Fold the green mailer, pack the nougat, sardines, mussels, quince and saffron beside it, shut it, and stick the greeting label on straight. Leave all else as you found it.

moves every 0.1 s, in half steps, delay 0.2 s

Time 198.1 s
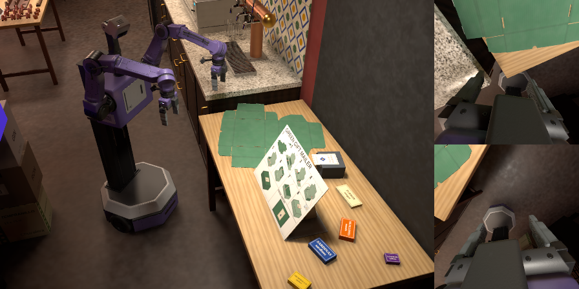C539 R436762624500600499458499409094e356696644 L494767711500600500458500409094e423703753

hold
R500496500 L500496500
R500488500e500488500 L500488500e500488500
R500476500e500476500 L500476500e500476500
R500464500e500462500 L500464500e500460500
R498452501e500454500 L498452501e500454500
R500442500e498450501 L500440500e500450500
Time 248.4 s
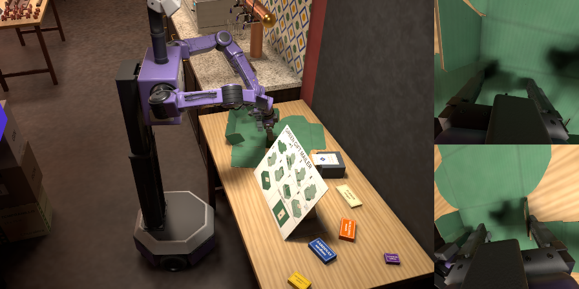C539 R564803651524594522488526404094e509706582 L553821689514599498488500401093e501714737

R509554538500500500500
R508554526
R506540514
hold
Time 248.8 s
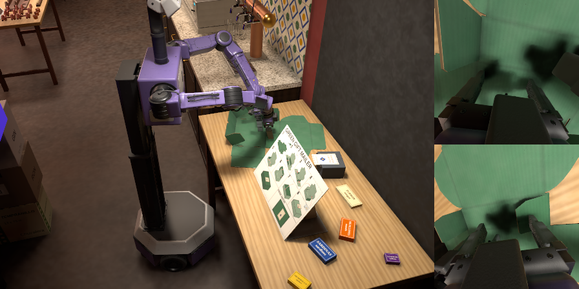C539 R565811662524595522488526404094e510715592 L553821689514599498488500401093e501714738

hold
hold
R500492472494500502460
R501480448488500502460 L500520500
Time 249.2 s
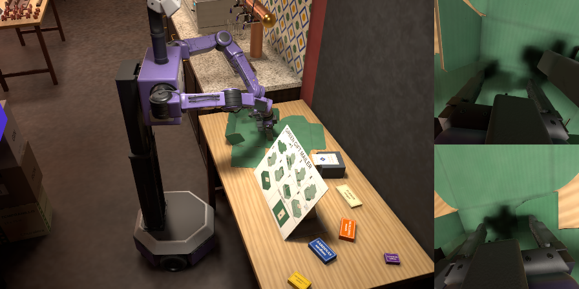C539 R565815664524594522488526404094e509719595 L553821689514599498488500401093e501714737

R517484444478500506460 L500502500
R537496463470498510460 L496484496
R556504473468498511460 L474478478
R567498467470498512475 L451478455e502474492
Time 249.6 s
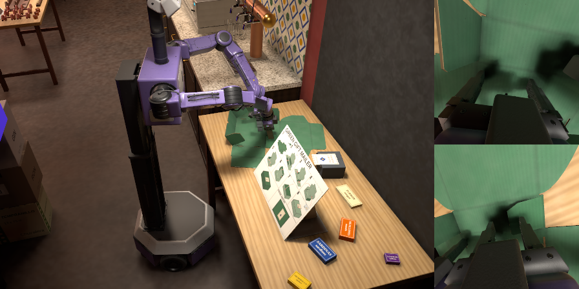C539 R565812657524596516488519403054e510714593 L553821689514599498488500401093e501714738

R571490449480500510500 L429488439
R569486433490500508500 L425492433
R547492419 L429496435
R517500414500500502500e521480428 L435496439e510488472
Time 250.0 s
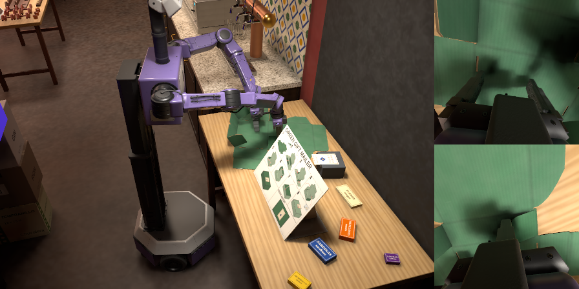C539 R576812651516599499488501401000e507725603 L546817683514599498488500401093e502709737

R497502428 L449504453e508496476
R493500460 L470514474
R494498486 L488524492
L498526500
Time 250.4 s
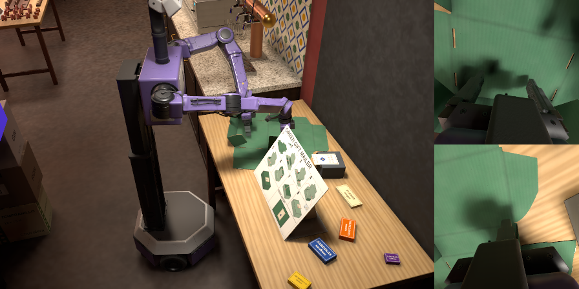C539 R582811637514599498488500401000e508725596 L534817672514599498488500401093e503707731

L500522502
L500516500
L500516500
L500526500
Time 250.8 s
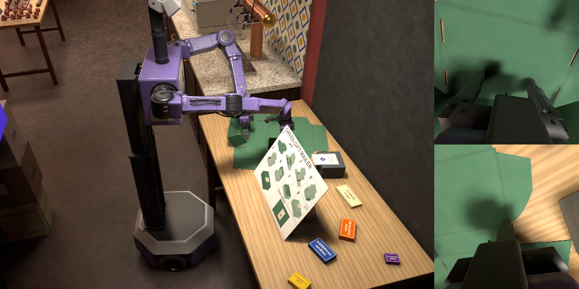C539 R581811636514599498488500401000e509723593 L533821671514599498488500401093e504709729

L500530500
R504504500
hold
hold
